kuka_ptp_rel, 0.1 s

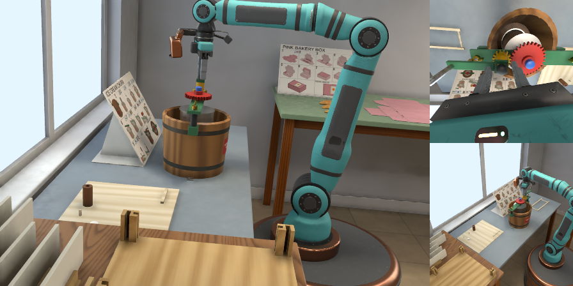R joints 4 -14 106 0 88 -25, 507 -30 333, 0 0 -100, -37 93 0, 43. Base. Camera 168 1664 645, 15 -94 -31, -98 -18 8

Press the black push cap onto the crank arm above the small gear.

PTP_REL {A1 0.00, A2 0.09, A3 -0.06, A4 0.00, A5 -0.03, A6 0.00}
